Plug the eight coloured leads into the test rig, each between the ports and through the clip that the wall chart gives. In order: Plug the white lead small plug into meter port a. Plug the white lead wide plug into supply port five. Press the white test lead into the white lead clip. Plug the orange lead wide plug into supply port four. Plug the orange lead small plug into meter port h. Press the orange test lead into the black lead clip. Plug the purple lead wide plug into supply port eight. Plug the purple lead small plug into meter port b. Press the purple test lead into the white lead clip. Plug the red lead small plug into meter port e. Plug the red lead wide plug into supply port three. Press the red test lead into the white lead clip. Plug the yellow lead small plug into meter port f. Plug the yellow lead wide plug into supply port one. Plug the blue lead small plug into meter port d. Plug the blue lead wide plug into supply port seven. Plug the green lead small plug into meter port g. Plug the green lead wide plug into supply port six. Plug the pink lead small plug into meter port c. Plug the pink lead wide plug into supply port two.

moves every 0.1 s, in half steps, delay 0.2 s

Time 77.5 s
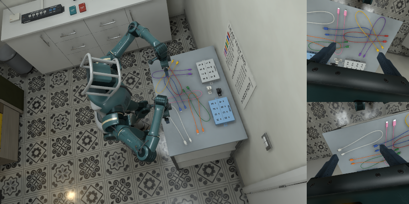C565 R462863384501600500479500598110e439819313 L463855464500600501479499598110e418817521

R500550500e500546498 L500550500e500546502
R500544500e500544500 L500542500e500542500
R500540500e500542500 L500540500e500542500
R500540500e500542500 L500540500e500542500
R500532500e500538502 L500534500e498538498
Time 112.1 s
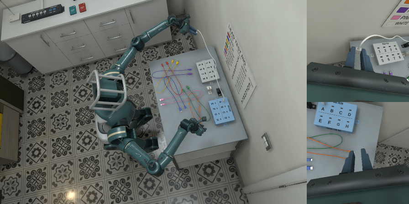C565 R523885368550585516558481421018e447848299 L520876547576564488485500401015e412858522

R535502607482456478500
R535502607480454476500
R535502607480456476500
R535504607479458475500e530496584
R535504607479458473500
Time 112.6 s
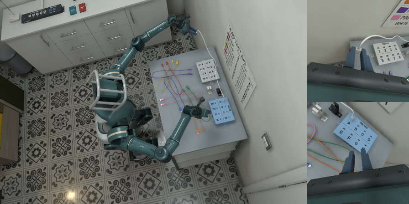C565 R532886396558578524578456455018e458848317 L520875547576564488485500401015e412858522

R535502607477458473500
R536504605477460473500
R536504605477462473500
R534508595479468473500
R532516582480472478500
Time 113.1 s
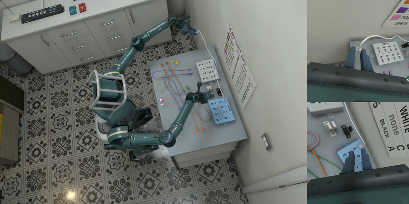C565 R541887424564570532575433495018e465848340 L520875547576564488485500401015e412858522

R530528561487480483500
R530538545492488488500
R526542524495494493500
R520540514498498498500
R515532505
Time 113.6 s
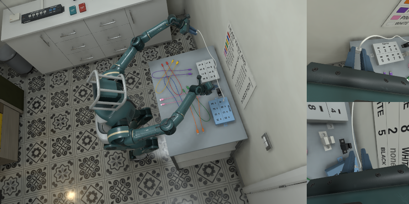C565 R548893441568564535562424518018e466855360 L520875547576564488485500401015e412858522

R509520504
R504510501
hold
hold
hold
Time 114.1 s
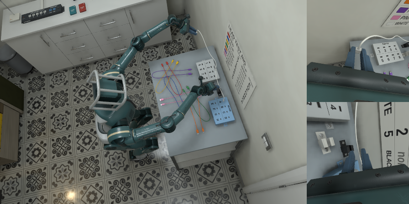C565 R551899443568564535562424519018e465860365 L520875547576564488485500401015e412858522

R506504501
R513508505
R520516510
R524518511
R520516510500500498500
R515512507
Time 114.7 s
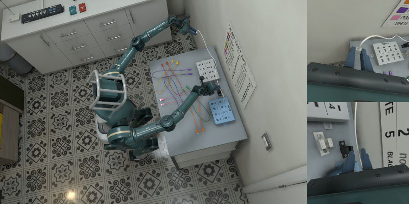C565 R553901444568564535562424519018e464862369 L520875547576564488485500401015e412858522

hold
hold
hold
R500500498500502500482
R500500500
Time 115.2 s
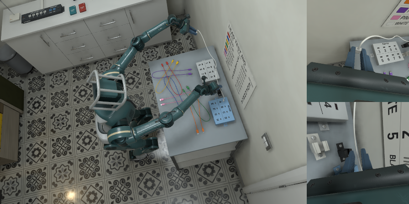C565 R556904445568564535562423519018e462866376 L520875547576564488485500401015e412858522

hold
hold
hold
hold
R501498496500504500500 L500508498
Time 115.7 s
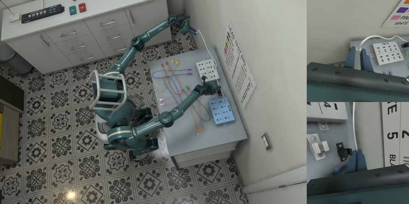C565 R556904445569564535562423518002e462866376 L520875547576564488485500401015e412858522

R502498490500508500500 L501518496
R506502483502516498500 L499534494
R507510477502520498500 L499546494
R505516475503522496500 L500558492
R505520475503520496500 L502564488
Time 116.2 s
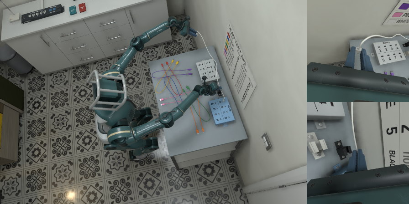C565 R557904443572563530562423512002e463865375 L520880546576564488485500401015e411860523

R505524476502516498500 L502562488
R502526482500510500500 L502554490
R500520492 L499540494
R501512496 L499524496
L500512498e498498502
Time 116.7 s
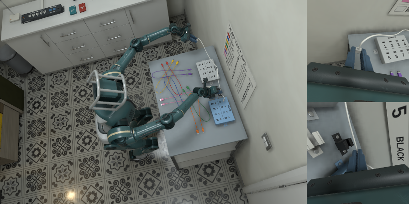C565 R558909437576561521562421503002e463866373 L520895544576564488485500401015e408867526

hold
R500500500
hold
R500502500
R498508500500500498500
R494516501
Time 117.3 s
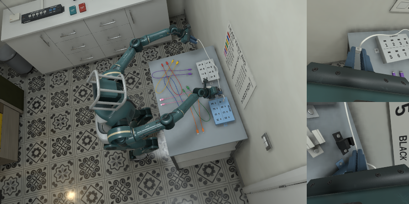C565 R558910437577561521562421503002e463867373 L520898543576564488485500401015e408867526

R494520501
R496518501502500500500
R496514499
R496512497
R502510498
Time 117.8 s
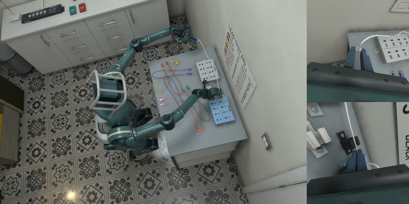C565 R557914437577560521561421502002e464868372 L520898543576564488485500401015e408867526

R506510501
R504510503
R500510500
R492508498
R486504497
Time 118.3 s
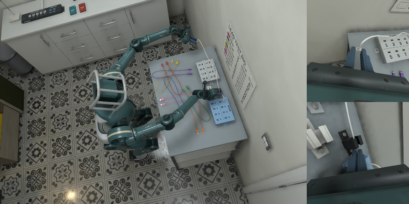C565 R558917437577560521561421502002e463870373 L520898543576564488485500401015e408867526

R488500498
hold
hold
hold
hold
hold
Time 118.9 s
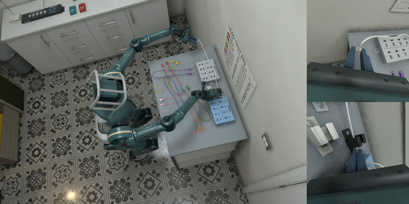C565 R556918437577560521561421502002e464869370 L520898543576564488485500401015e408867526

R496500499 L492504490501500504500
R494502499 L482508476504500509500
R490502498 L470514457507504518500
R486504497 L457518440507506524500
R484504497 L439520426508508532500
R482504496 L424518421509508537500
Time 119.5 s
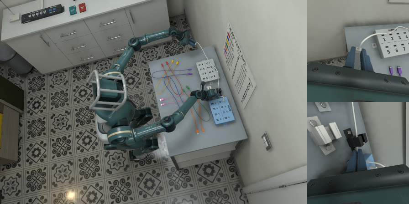C565 R554918436577560521561421502002e465868369 L516900537570571489483501401015e405866528

R486502497 L414516423508510538500
R492500498500500502521 L411512427508510538500
L425512430506506532500
R500498502 L448510432505500524500
R502498500 L486510440504490509500
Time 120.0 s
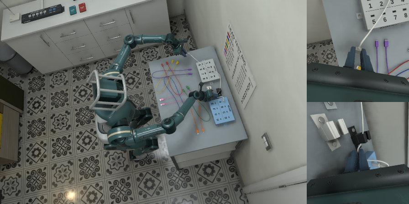C565 R551919436577561521561421502013e465867366 L496904518544589492476503403015e398861531

R502496500 L525504450504480493500e523488488
R500492498 L564494464503472476500
R496486497 L591482476501468464500
R487482495e502474488 L602476482498466459500
R477474493e502464478 L603474486497468456500
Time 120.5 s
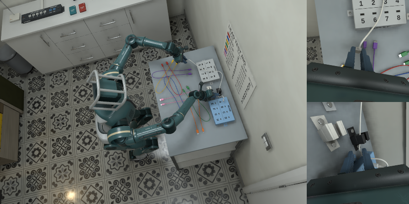C565 R551917436577561521562421502023e465866366 L500904505548588502491507401015e402859529

R469456490e502456468 L594482489496472460500
R464440485502502500503e502452460 L582494490495478466500
R462430474505504503500 L560512494495484476500
R462432457511510508500 L543526499497490483500
R464442437518518514500 L526532501
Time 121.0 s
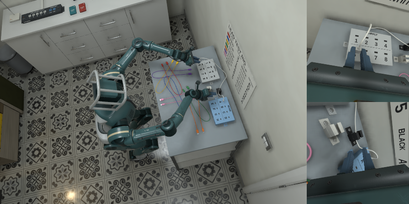C565 R544906433577560521561421501026e466857359 L524901502572568514517502402015e413861522

R465456419523524519500 L516532503
R467470403526528524500 L507524504
R469480394529532526500 L504516501
R467486389529536526500
R468486387530538524500e469494402
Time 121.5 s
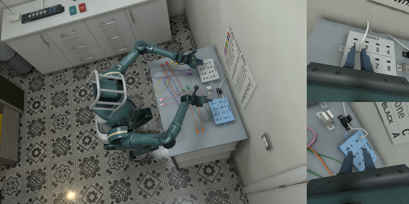C565 R535894414571568519570433475026e464847338 L529908502575564516520500402015e418865519

R467486389528540524500
R468488387527540526500 L500500500
R468488387527542526500
R468486387526542524500
R469486390524542523500
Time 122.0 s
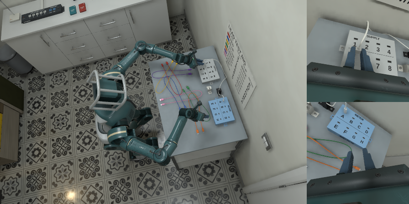C565 R526891385561577516567460437026e456847313 L529908502575564516520501402015e418866519

R469484390522544523500e448504434
R468486387521544525500
R467486391520544522500
R473488403516540520500
R478490418513534517500
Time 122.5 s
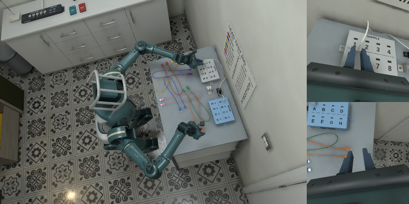C565 R518887356550586512542488410026e443849294 L529908502575564516520501402015e418866518

R484492440510524512500
R490496461507516507500
R493498482
R499498494500504502500
hold
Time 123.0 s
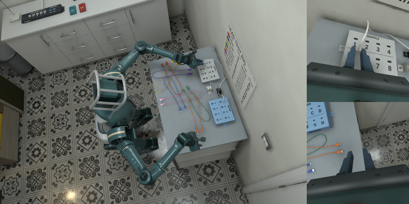C565 R513885340543590510521501402026e434852286 L529908502575564516520501402015e418866518

hold
R500502500 L494504509
L489506516
L491510513
L497510504
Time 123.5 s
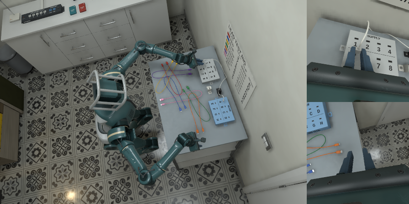C565 R513885339543590509520501402026e434852286 L528909503575564516521501402015e417866519

L500510500
L502510500
L502510500
L502514498
L502518500
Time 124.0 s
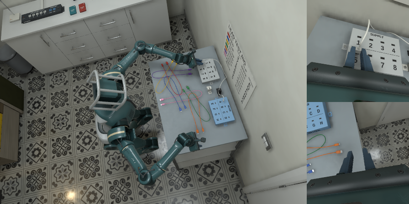C565 R513885340543590509520500402026e434852286 L528911504575564516520501402015e416867520

L500524500
L500532502
L502538500
L502536500e505504495
hold
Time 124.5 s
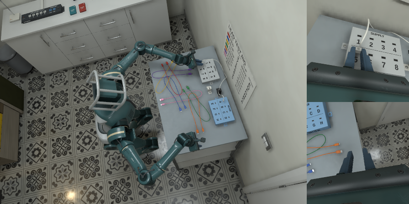C565 R513884339543590509520501402026e434852286 L528913504576563516520500402015e416868520

L500522500
L500516500
L500508500
L500500500
L500498500
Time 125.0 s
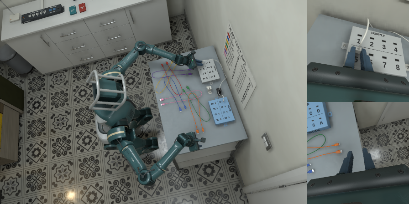C565 R513885339543590509520500402026e434852286 L528914504576563516520501402015e416868520

hold
hold
L500498500500500500510
L500498500500500500509
L500500500
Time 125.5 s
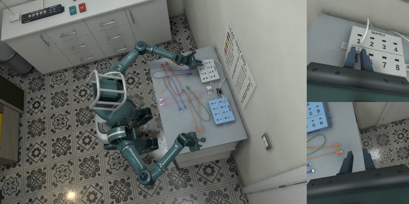C565 R513885340543590509520500402026e434852286 L528914504575564516520501402016e417868519

hold
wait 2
L496498499
L490492498
L480478496
L471464494
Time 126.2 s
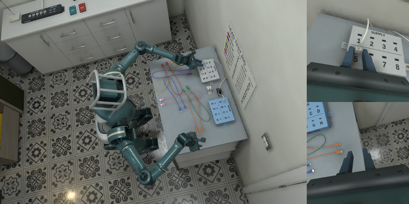C565 R513885340543590509520500402026e434852286 L527914504575564516520501402024e417868520

L459448492
L447434491
L443430488
L445436489e459468522
L451452490
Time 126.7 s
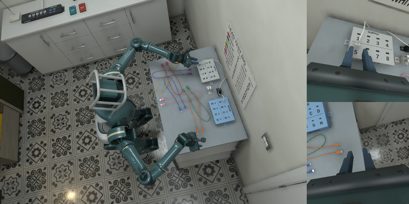C565 R513885340543590509520500402026e434852286 L517901502575564516520500402024e410863525

L461468492
L476484495
R500500500 L490494498
L498500500
hold
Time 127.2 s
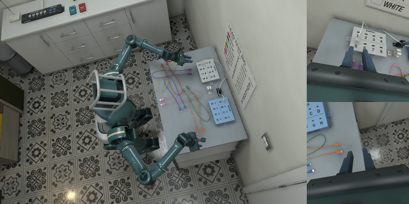C565 R513885340543590509520500402026e434852286 L508892500575564516521500402024e402858529

hold
B500498500
B500493500
B500484500
B500476500
B500470500
B500468499
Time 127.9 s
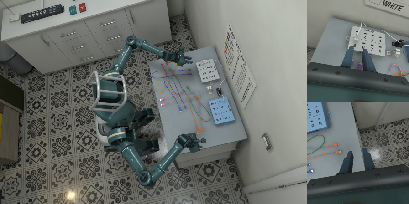C565 R514884337543590509520500402026e435852283 L508892497575564516520500402024e402858526

B500469499
B500472500
B501477500
B501485500
hold
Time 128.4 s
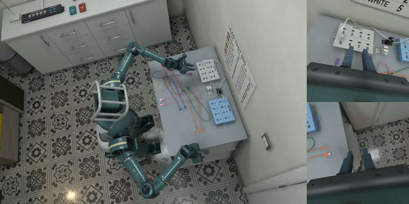C565 R517885321543590509520501402026e438852268 L511892481575564516520500402024e406858511

hold
hold
hold
hold
hold
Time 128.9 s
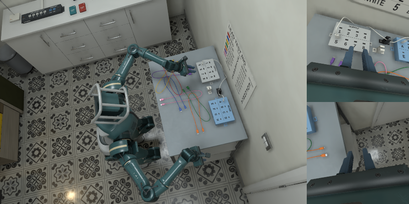C565 R518885318543590509520500402026e439852264 L512892478575564516520500402024e406858507

L500502490496498501505
L499502475489496504500
L499504457480494508500
L500508441471490512500
L499510422462486517500
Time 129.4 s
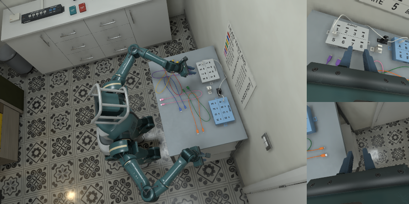C565 R518885318543590509520500402026e439852264 L512892475574566514522496403029e408858507

L498510410457482520500
L497510405457480522500e545496468
L499510404457480522500e546494464
L499508404459480522500
L497510404460480525500
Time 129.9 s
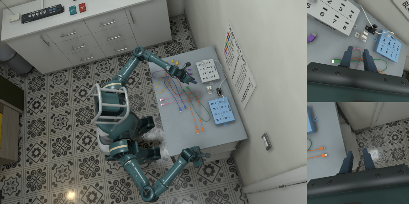C565 R518884318543590509520500402026e439852264 L512895453561579498539468414029e418858500

L497508404460478527500
L497508404460478529500
L497508404461478529500
L497508404463476529500
L495506403465476532500
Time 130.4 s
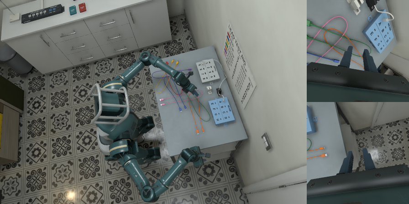C565 R518885318543590509520500402026e439852264 L511897428544587478564453439029e430859489

L495506403467478534500
L497506405467478534500
L497506404469476534500
L497504404470476537500
L497506405472478537500
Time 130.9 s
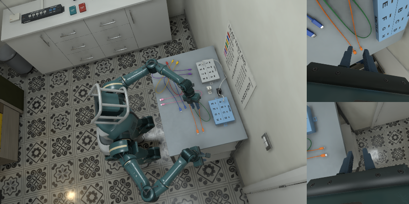C565 R518885318543590509520500402026e439852264 L511898403525588459587461469029e440863475

L497512412474480536500
L498522420477482532500
L498536430480484529500
L497544442485488523500
L499550457488490518500
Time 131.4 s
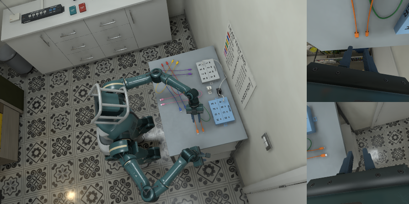C565 R518885318543590509520500402026e439852264 L510902380507581442599486493029e447868458

L500548469491494513500
L500538482496496507500
L500524488497498505500
L499512494
L500504498
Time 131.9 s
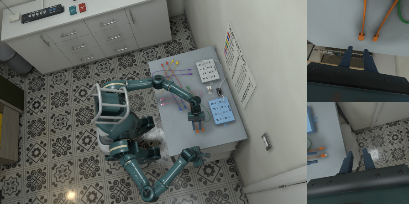C565 R518885318543590509520500402026e439852264 L510913371501577436600499501029e448875449

hold
hold
L504512501502492500500
L505524503502486500500
L505536505500482500500
L503540505500484500500
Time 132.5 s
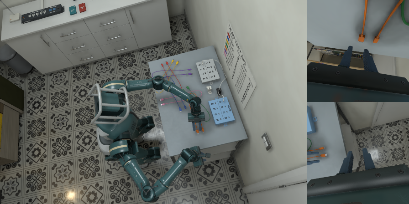C565 R518885318543590509520500402026e439852264 L510915370502577436600500503029e448877449

L502534502500490500500
L502520500
hold
hold
L500502500500500500471
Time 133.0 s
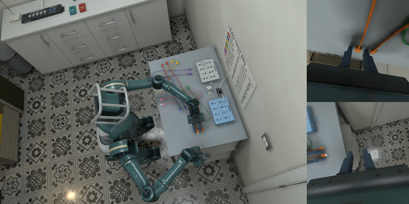C565 R518885318543590509520500402026e439852264 L511923371508577436599500513029e447881452

hold
hold
hold
hold
hold
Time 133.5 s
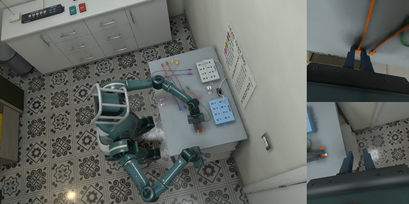C565 R518885318543590509520500402026e439852264 L511923371509577436599500514015e447881452

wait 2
L498494500503502496500
L498482500504504493500
L502462500505508485500
L504444503507512477500
L504424503510518469500
L502408502513522464500
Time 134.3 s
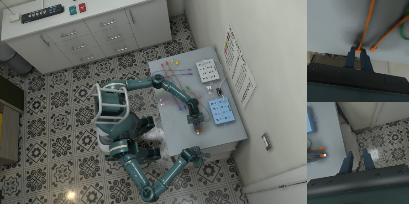C565 R518885318543590509520500402026e439852264 L511920371511578438599494510015e447878453

L502398502517524458500
L501394506519526457500
L501392506521526457500
L500392508523526458500
L500392510525526458500
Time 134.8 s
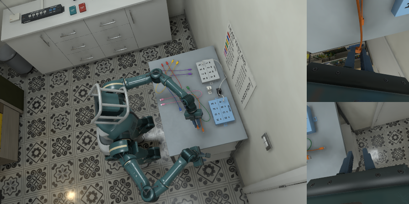C565 R518885318543590509520500402026e439852264 L512896372525579445592462488015e447864457

L498392512525528458500
L498392512526528460500
L497394514526526460500
L495392515528524461500
L493392517530524461500
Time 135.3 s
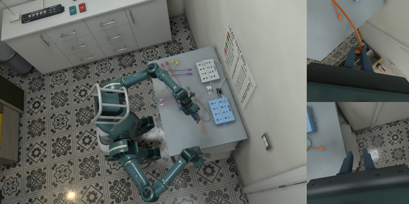C565 R518885318543590509520500402026e439852264 L511868375542578454566438457015e444847457

L492392519532524462500
L492394519534524464500
L491392523534524464500
L489392522536524464500
L489394526538522465500
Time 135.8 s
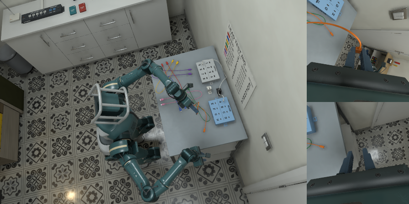C565 R518885318543590509520500402026e439852264 L510840380559572463531438428015e438831456

L486394528537520467500
L486396530537520467500
L483396531539520467500
L481398535541518468500
L478398536543518470500
